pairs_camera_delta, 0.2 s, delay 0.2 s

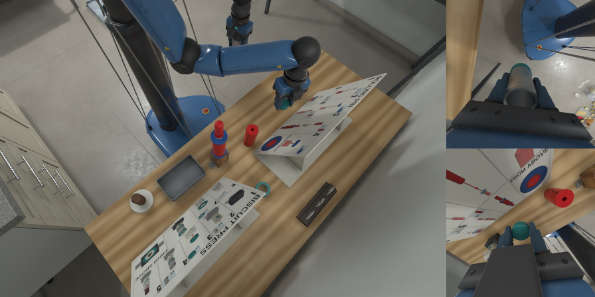R 207 -155 771, 1 38 92, -95 28 -10, 36. L 61 -438 960, -2 37 93, -81 -55 20, 48. Base. Camera 842, 2 -37 -93

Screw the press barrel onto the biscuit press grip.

R: position x=+55 y=-89 z=+51 rotation rx=+0.7 ry=-4.1 rz=-7.5 grip=-36 | L: position x=+0 y=+0 z=+0 grip=-8 | base forward=+0 left=+0 turn_left=+0.0
